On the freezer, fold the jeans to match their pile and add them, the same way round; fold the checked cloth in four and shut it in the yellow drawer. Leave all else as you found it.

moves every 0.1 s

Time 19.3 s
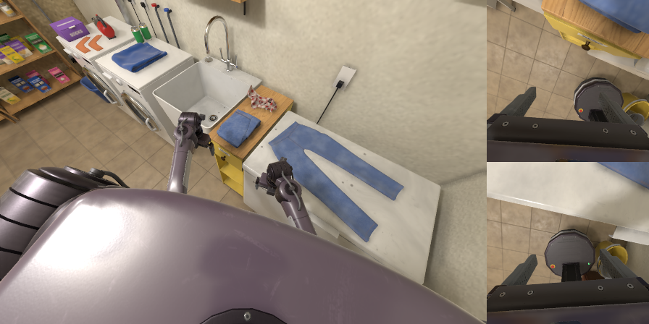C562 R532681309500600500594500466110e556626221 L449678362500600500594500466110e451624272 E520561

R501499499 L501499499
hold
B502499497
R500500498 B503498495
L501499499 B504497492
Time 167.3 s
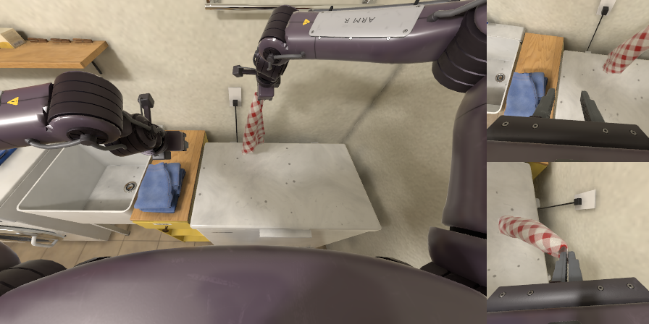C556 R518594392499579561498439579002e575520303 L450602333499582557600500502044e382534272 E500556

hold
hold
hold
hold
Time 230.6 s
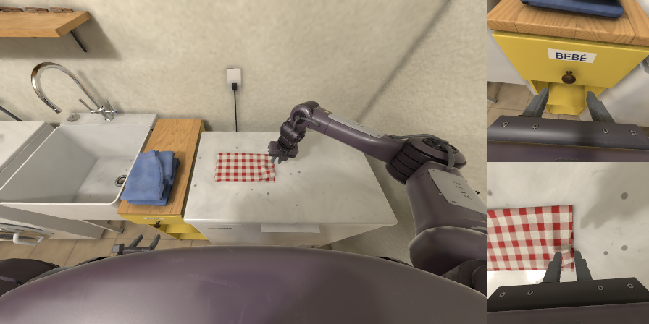C556 R539658356490599510599510501022e596574299 L400694282499565576600500501066e454612193 E500556

R500499499
hold
L500500500501500500493
L500502503
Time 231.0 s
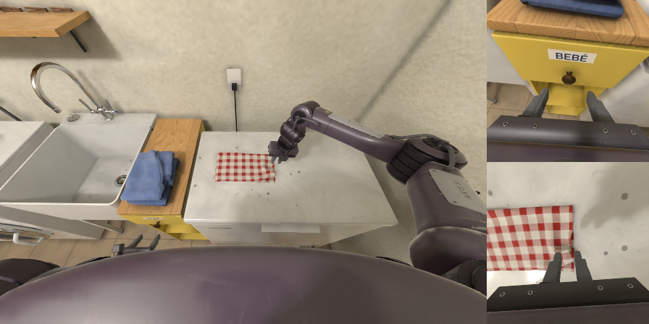C556 R539658356490599510599510501022e597574298 L400694283499564577600500501066e454612193 E500556

L501504507500500500500
L501506511
L500508514500500500496
L500510515
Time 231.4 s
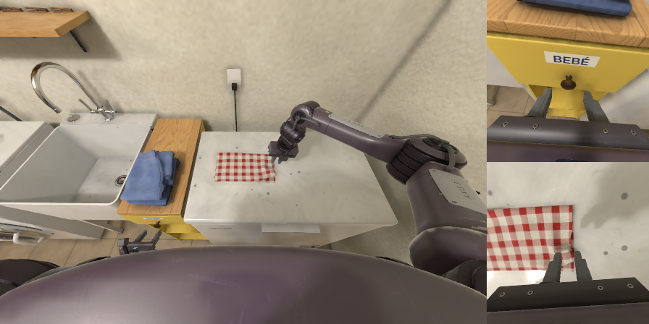C556 R539658356490599510599510501022e597574298 L401698288499564576600500501055e452614196 E500556

L501511515
L501511514
L500511514
L500509510e498507512
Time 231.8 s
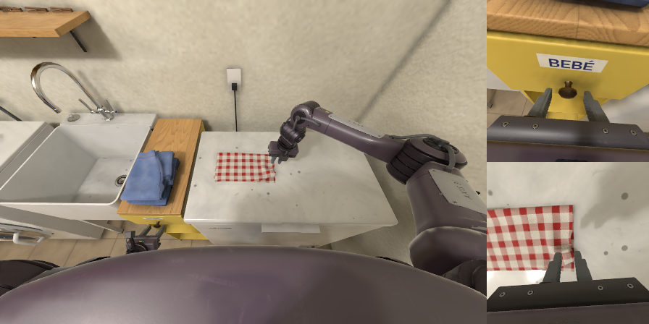C556 R539658356490599510599510501022e597574298 L401703295500564577600500501055e450617201 E500556

L500506507
hold
L500500500
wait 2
L500500499500500500460
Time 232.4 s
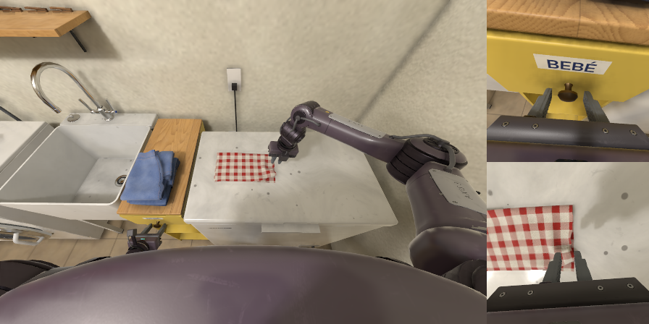C556 R539658355490599510599510501022e597574298 L401704296499564576600500501055e450619203 E500556

L500500499500500500460
L500499499500500500460
hold
hold
L500500499500500500460
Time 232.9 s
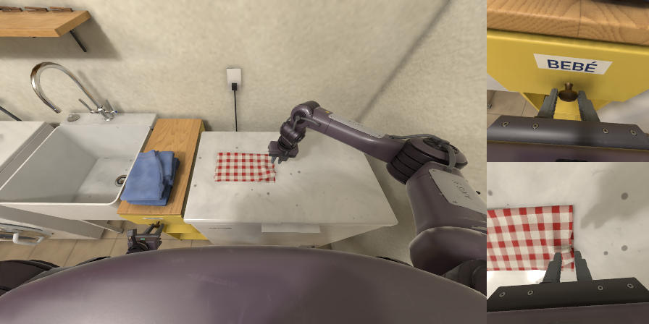C556 R539658355490599510599510501022e597574298 L401704296499565576600500501034e450619203 E500556

L500500500500500500490
L500500500500500500490
L500500500500500500490
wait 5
L500500497
L500500493
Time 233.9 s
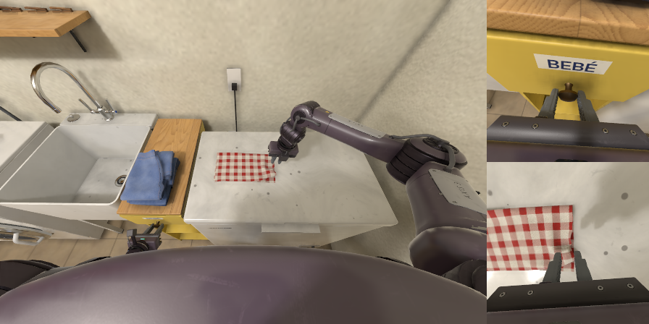C556 R539658355490599510599510501022e597574298 L401704296499564576600500501033e450619203 E500556

L500500488
L500500482
L500500477
L500500477
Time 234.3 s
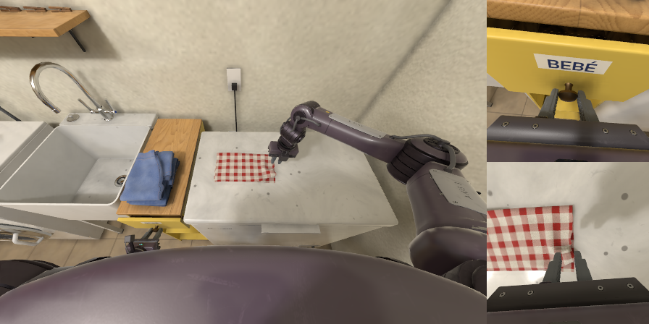C556 R539658355490599510599510501022e597574297 L401704290499564577600500501033e450617200 E500556

L501500483
hold
hold
hold
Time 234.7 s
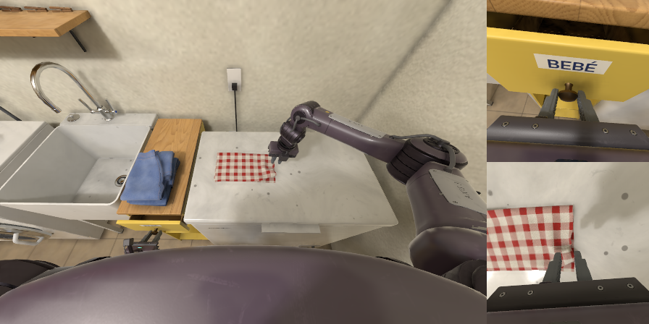C556 R539658355490599510599510501022e597574298 L401704288499564577600500501033e451616198 E500556

L500500489
L500500483
L500500476
L500500472
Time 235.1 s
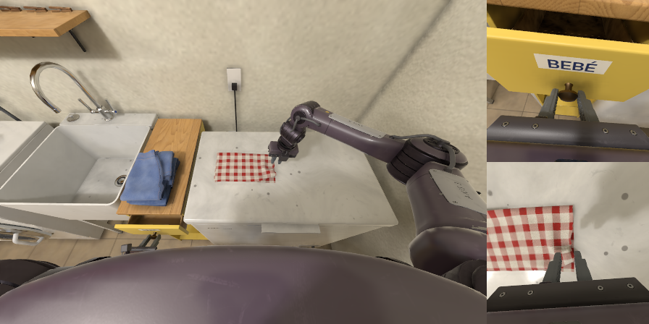C556 R539658355490599510599510501022e597574297 L401704282499564577600500501033e451615196 E500556

L500500470
L501500470
L501500470
L501500470
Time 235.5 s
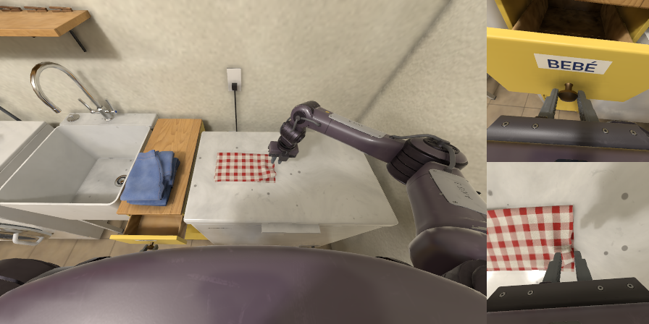C556 R539658355490599510599510501022e597574298 L401704272499564577600500501033e452612192 E500556

L501500469
L501500470e503493492
L501500470e503494493
L501500470
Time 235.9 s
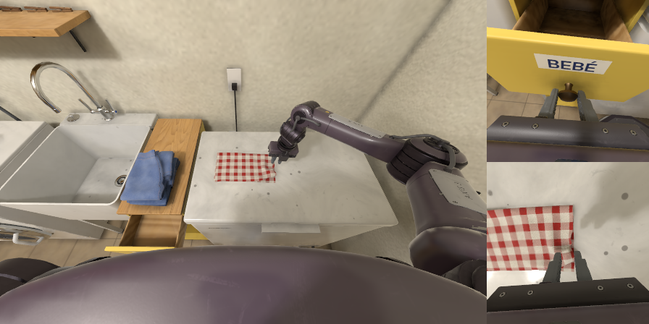C556 R539658355490599510599510501022e597574298 L401704262499564577600500501033e452609188 E500556

L501500470
L501500470
L501500469
L501500469
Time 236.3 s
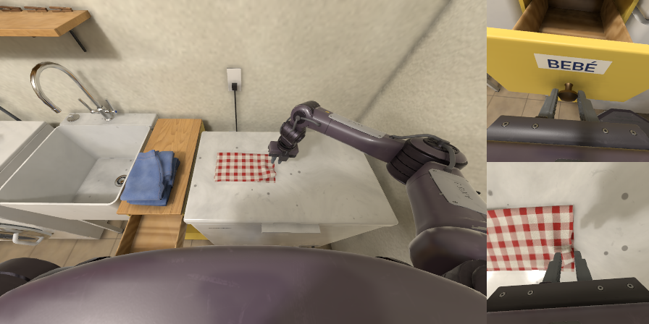C556 R539658355490599510599510501022e597574298 L400704251499564577600500501033e451606185 E500556

L501500470
L501500470
L501500469
L501500469
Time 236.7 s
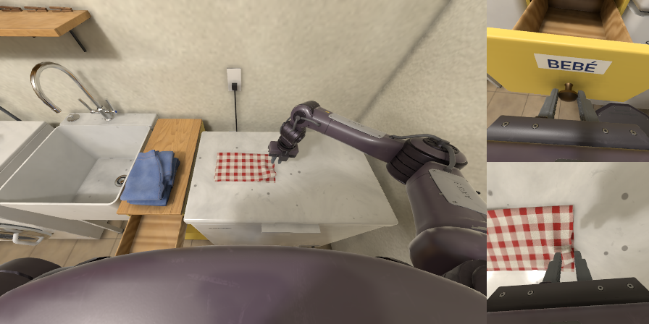C556 R539658355490599510599510501022e597574298 L400704241499564577600500501033e450603182 E500556

L501500470
L501500471
L501500475
L501500481
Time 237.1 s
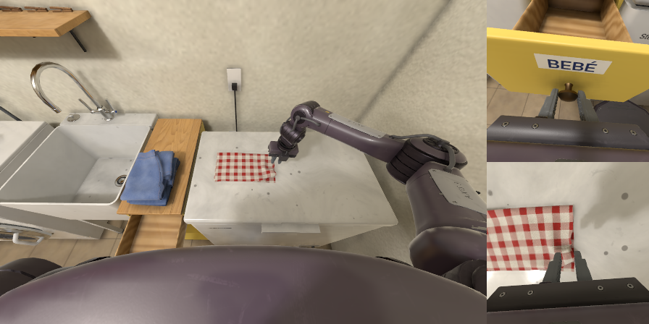C556 R539658356490599510599510501022e597574298 L400704232499564577600500501033e448601180 E500556

L501499487
hold
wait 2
L502500497499500500517
L502500498
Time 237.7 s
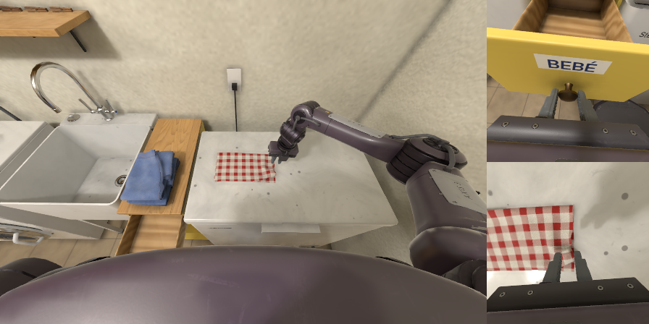C556 R539658356490599510599510501022e597574298 L400704231499564577600500501033e447600179 E500556

hold
L502499497
L500494493
L500488486499500500500
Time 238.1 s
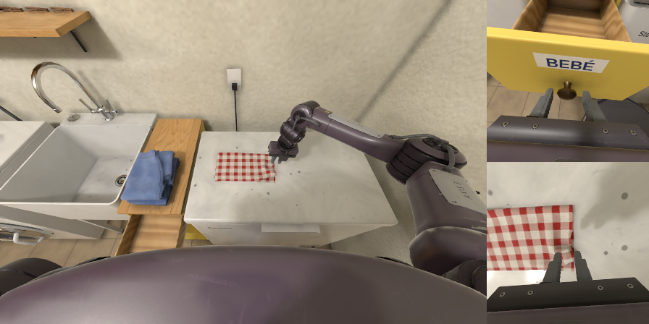C556 R539658356490599510599510501022e596574298 L401703230499565576600500501050e448599179 E500556

L498482481496500500500
L494477480494500500500
L487473486493500500500e508486491
L480471494493500500500e507492496
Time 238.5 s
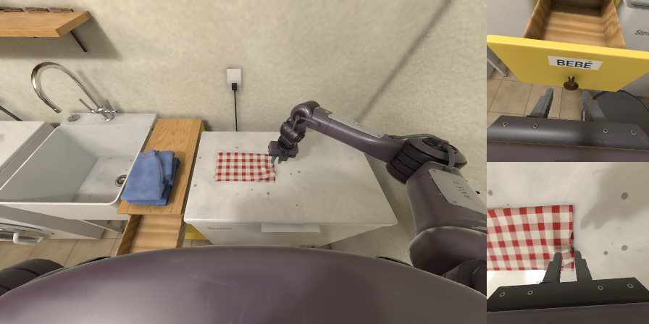C556 R539658356490599510599510501022e596574299 L397693223499571571600500501050e452592175 E500556

L480471499492500500500e507496498
L483469503491500500500e507494497
L488468507490500500500e509497499
R500499499 L491469511489500500500e506499500
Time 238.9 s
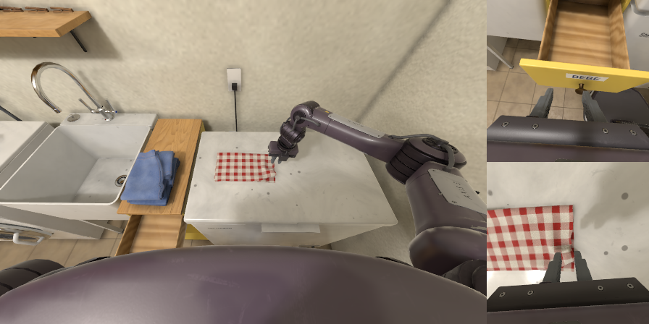C556 R539658356490599510599510501022e597574299 L390680224499580560600500501050e455590174 E500556

L492470515489500500500e500498499
L492472519490500500500e491496497
L492476523490500499500
L494479525489500499500
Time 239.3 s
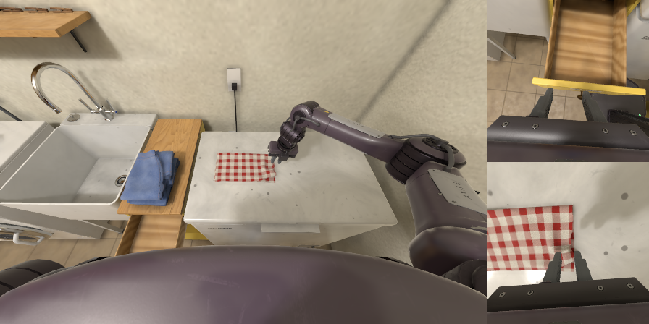C556 R538658356490599510599510501022e596574299 L386668232500589545600500501050e452589173 E500556

L499482528489501498500
L503485530490501498500e462499500
L507488532491501498500e459499503
L510490532492501498500e457501507
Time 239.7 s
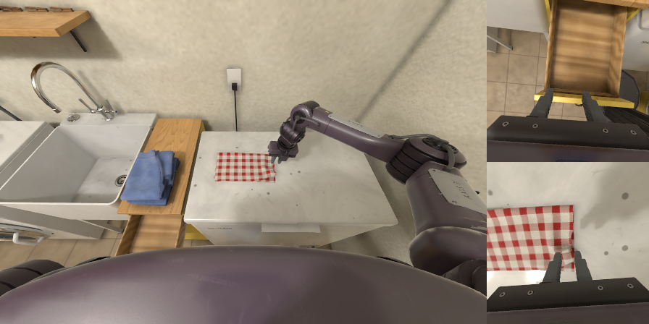C556 R539658356490599510599510501022e597574298 L387661246502595530600498500050e437589173 E500556

L512491532492500498500e451496509
L513492533493500498500e445492514
L513492533494500498500e441488520
L512494531494500498500e440485526
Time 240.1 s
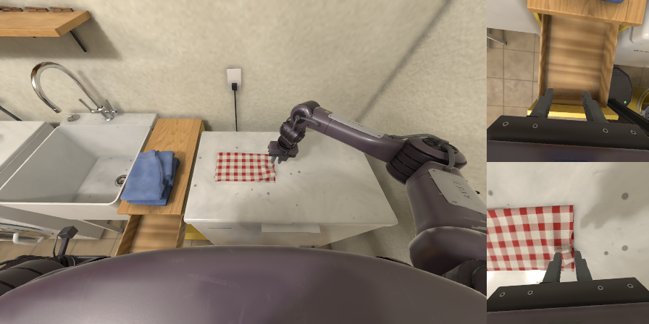C556 R539658356490599510599510501022e597574298 L393657261505598520600495500050e414585178 E500556

L510495524495500498500e452488526
L507496516497500499500e467489521
L504497507
L503498501500500500500
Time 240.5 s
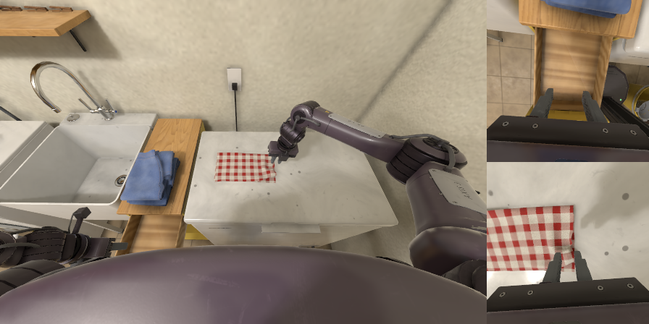C556 R539658355490599510599510501022e597574298 L396656268506599514600494500050e399581186 E500556

L502499499
hold
hold
L501500500500501500500 B500501501
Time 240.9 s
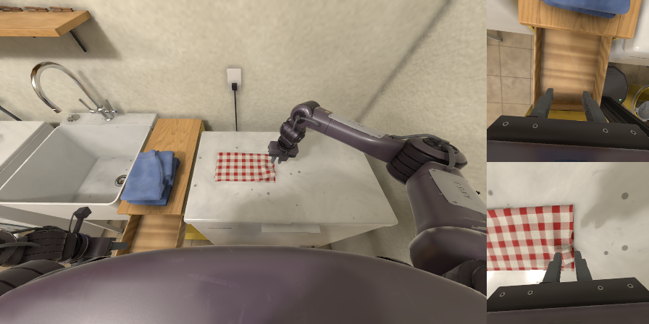C556 R539658356490599510599510501022e597574298 L396656268506599514600493500050e399581186 E500556

L501499501 B500501502
L501499502 B500500503
L502499502500501500500 B500500504
L504499503 B500500506
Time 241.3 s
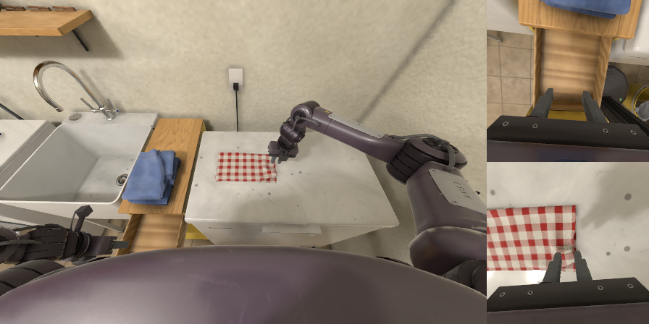C556 R539658356490599510599510501022e597574298 L396656270507599513600493499050e398581188 E500556

L504499504500501500500 B500500507
L503500505500502500500 B500500508
L504500506500502500500 B500500509
L504499507500502500500 B500500511
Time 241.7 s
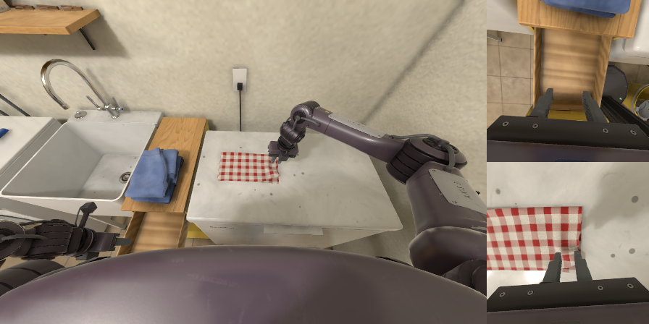C556 R539658356490599510599510501022e597574298 L397656272507599513600493496050e395581190 E500556

L505499507501502500500 B500500512
L506499507501503500500 B500500512
L506499508500503500500 B500500513
L506499510500503500500 B500500514
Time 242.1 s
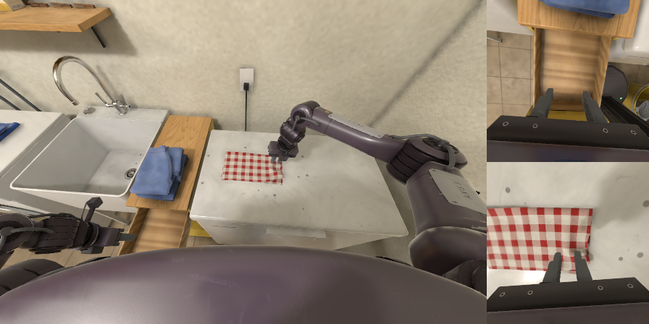C556 R539658356490599510599510501022e597574298 L400656276508599513599493492050e392582194 E500556

L507500510500503500500 B500500516
L507499510500503500500 B500500516
L508499511500503500500 B500500517
L508499511500503500500 B500500517
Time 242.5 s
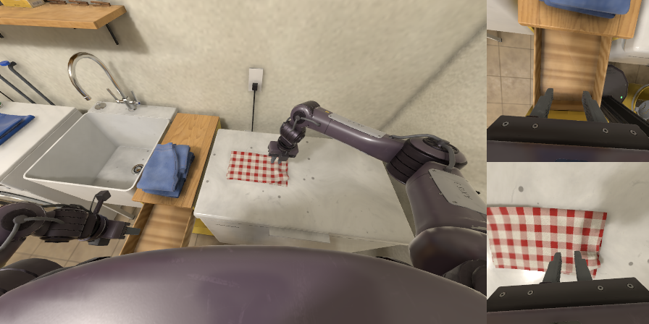C556 R539658355490599510599510501022e597574298 L403656281508599513599493488050e388582200 E500556

L508499511500504500500 B500500518
L509499511500504500500 B500500518
L510499512501504500500 B500500519
L510499512501504500500 B500500520
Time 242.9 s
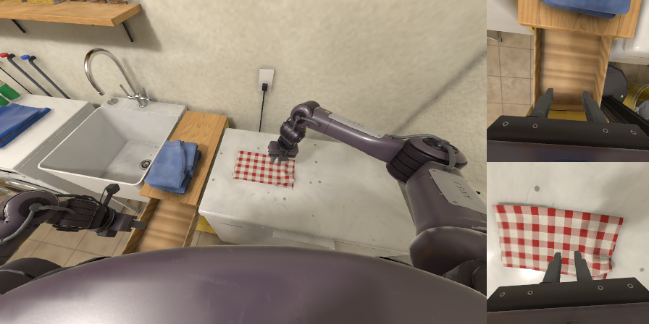C556 R539658355490599510599510501022e597574298 L406656287509599512598493482050e384581207 E500556

L510499511500504500500 B500500520
L510499511500504500500 B500500519
L511499512500504500500 B500500519
L511499512500504500500 B500500520
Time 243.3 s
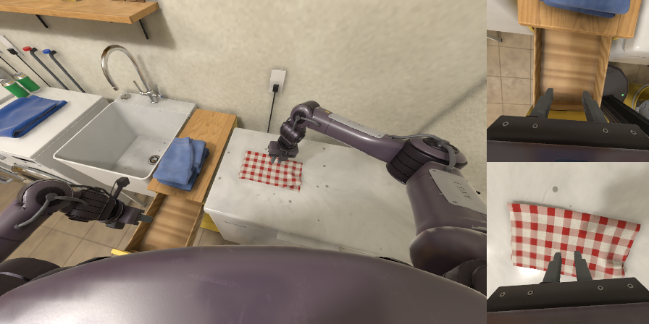C556 R539658355490599510599510501022e597574298 L410656292510599512597493476050e379580215 E500556

L511499511500504500500 B500500520
L511499511500504500500 B500500520
L511499511501504500500e491487524 B500500520
L511499510501504500500e492486524 B500500519
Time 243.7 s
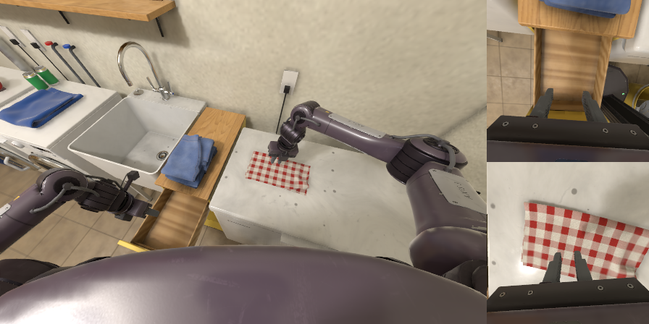C556 R539658355490599510599510501022e597574298 L415656298510599511595494470050e375575225 E500556

L512499509500503499500e493487524 B500500518
L511498509500503499500e495490522 B500500518
L510498509500503500500e498497520 B500500518
L510499508500504500500e501505517 B500500517
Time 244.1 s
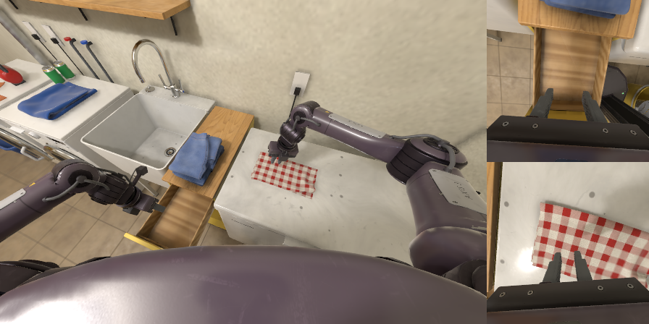C556 R539658355490599510599510501022e597574298 L419656302511599510594493465050e373572234 E500556

L509499507500504500500e504513514 B500500516
L509499507500503500500 B500500516
L510499507501503500500 B500500515
L509499506501503500500 B500500514
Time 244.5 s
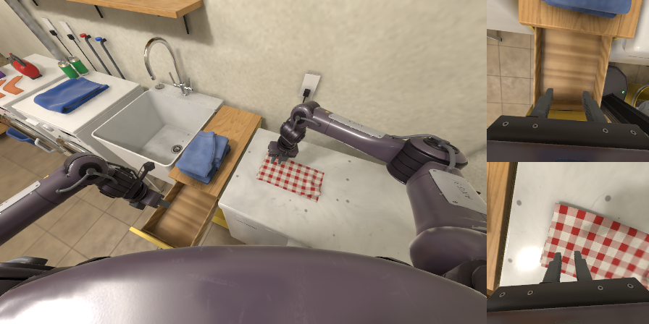C556 R539658355490599510599510501022e597574298 L423656306512599510592493461050e375577238 E500556

L509499505500502500500 B500500513
L508499505500502500500 B500500512
L507499504500502500500 B500500510
L506499503500502500500 B500500509
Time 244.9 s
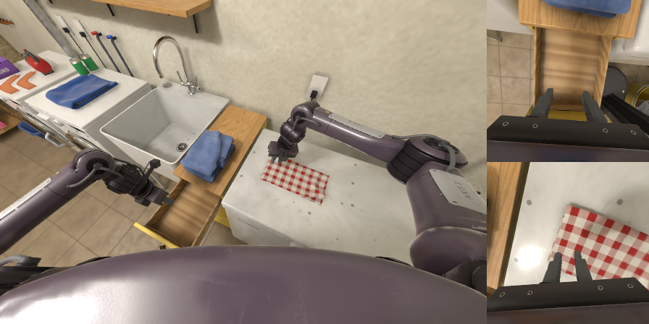C556 R539658355490599510599510501022e597574298 L426656309512599509590493457050e377583242 E500556

L506499503500502500500 B500500508
L505499502 B500500508
L504499502500501500500 B500500506
L504500501 B500500505
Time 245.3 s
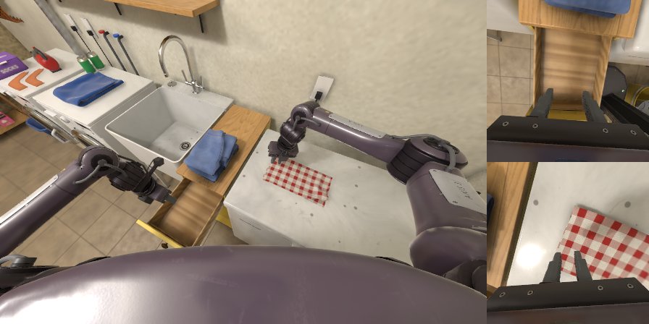C556 R539658355490599510599510501022e597574297 L429656311513599509589493455050e379585244 E500556

L503500500 B500500504
L502499500
Le500499504
hold
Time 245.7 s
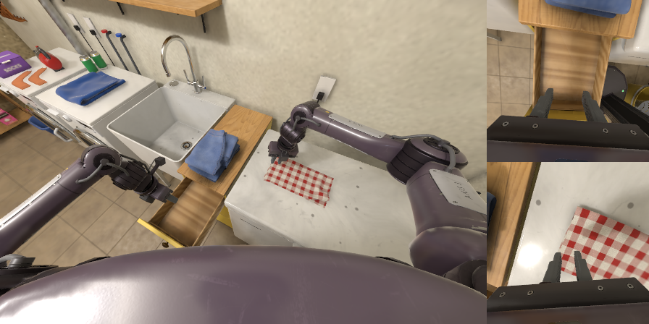C556 R539658355490599510599510501022e597574297 L429656311513599509589493455050e379586245 E500556

hold
R503498500500496499528 L506497498e501500506
R504497501500491499500 L513494498e501497512
R506497502499486498500 L520491500501500501500e501495519
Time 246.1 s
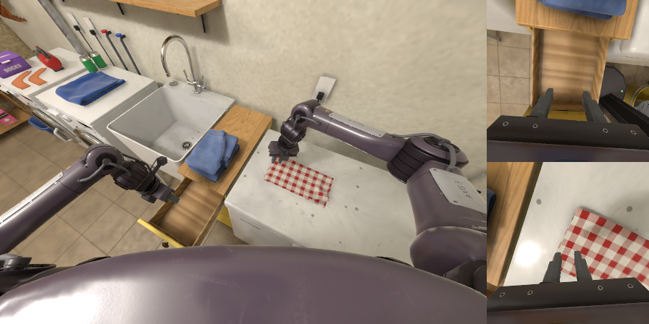C556 R540658356490599509599509507026e597573298 L432655311513599509589493455050e379584247 E500556

R508497503499483498500 L524490500501500502500e501493524
R508497504499482498500 L526490500e502492527
R507496503499482497500 L526490499501500501500e504491528
R507497503500482497500 L526491499e507491530
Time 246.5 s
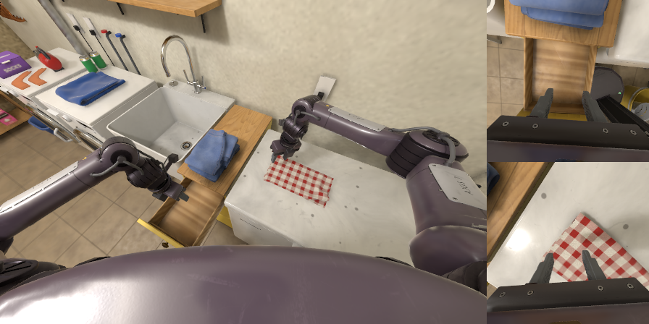C556 R542657357492600505594506533050e595571300 L442651311510599510589496455050e379580258 E500556

R507497503500482497500 L526492500501500501500e509492532
R507498503499482497500 L526493501e512491533
R506498504499482498500e490487508 L526493502500500501500e513491533
R506498504499482498500e490486508 L525494502501499501500e515491532
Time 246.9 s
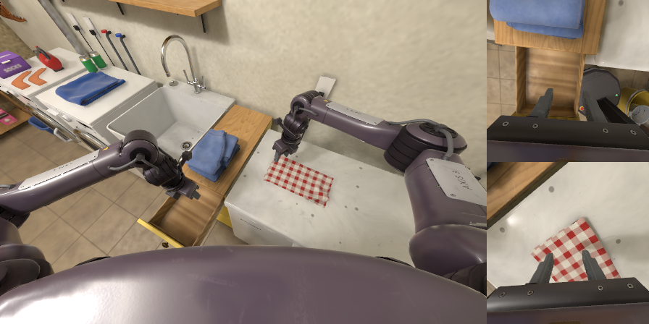C556 R545656359495600502581503558050e592567302 L454648312509599511589497455050e383576271 E500556

R506498504500482497500 L525496502501499501500e517491531
R504498503500482497500 L526497502501500501500e521493531
R504498503499482497500 L526497502501500501500e523493530
R503499504499482498500 L527498502500500501500e523492529
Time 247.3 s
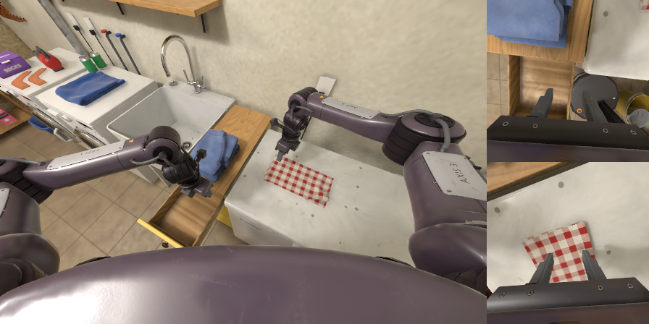C556 R547655362499600500562501578050e589563304 L465647313506599513590500456050e391572284 E500556

R503500504500482499500 L528499504e525489529
R503501504500482500500 L530500505e527485529
R502501504500482500500 L531501505e529485527
R502501505501482500500 L531501506e530483525
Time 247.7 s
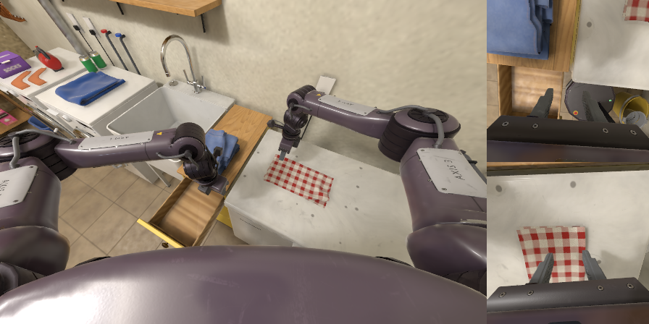C556 R548656364500600499538501593050e586562306 L478647316506599512590500456050e403566297 E500556

R502502505501482500500 L531501506e532483523
R502502504500482500500 L530502507e533483520
R502502503500481500500e491503502 L530502508e533485518
R501502504500481500500 L529502509e533490514
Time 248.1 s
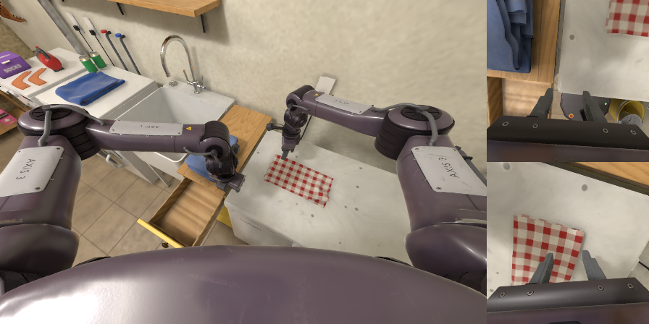C556 R549657367500600500510500599050e584562306 L491648319506599512590500456050e417559306 E500556

R501503503500482500500 L528503509
R501502504500482500500 L526503509
R500502503500482500500 L526503508
R500503502501482500500 L527504510
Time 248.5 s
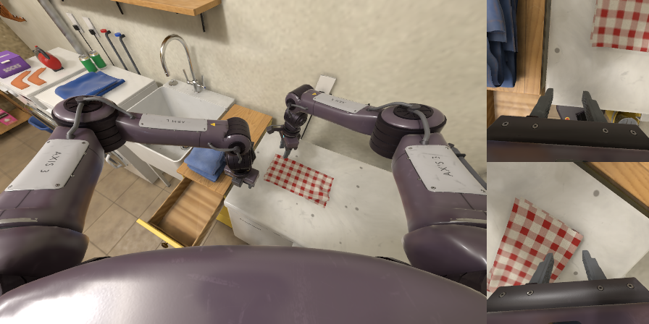C556 R549658369500600499482501598050e581561307 L503649324506599512590500456050e429559309 E500556

R500503502501482500500 L529506512500500500500
R499504503500482500500 L530508514
R498504503500482500500 L531510516500500500500
R498504503500482500500 L530512517499500500500e538506499
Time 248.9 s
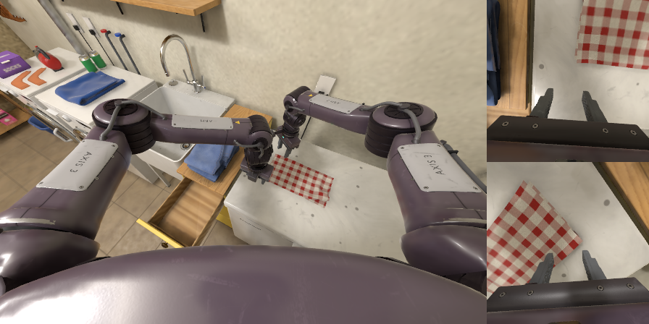C556 R549660370500600499456500590050e578561308 L517653331505599511590500456050e444562311 E500556

R498504502500482500500 L529513516e539505497
R498504501501482500500 L525512514500500500500e534508495
R498505500501482499500 L521512512500500500500e529513493
R498505500500482499500 L515512509e526511494
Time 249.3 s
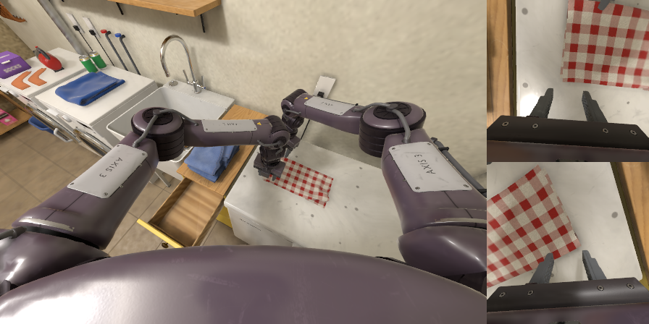C556 R548664372500600500432500574050e574562309 L528660337505599510590500456050e459566309 E500556

R497505499500482500500 L510513507500500500500e521509493
R498507499500482500500 L506514506e520509494
R499508498500482500500 L505514505500500500500
R499507497500486500500 L503511503
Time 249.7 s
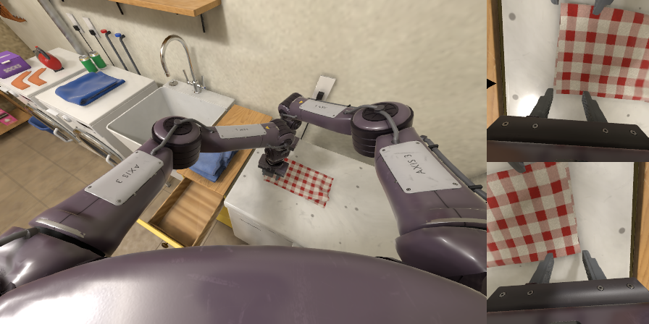C556 R548667372500600499415500552050e571562310 L532666341504599509590500456050e467569306 E500556

R500504498500491500500 L501506501
R500501498501495500500 L499502499
hold
R499499498500500500500
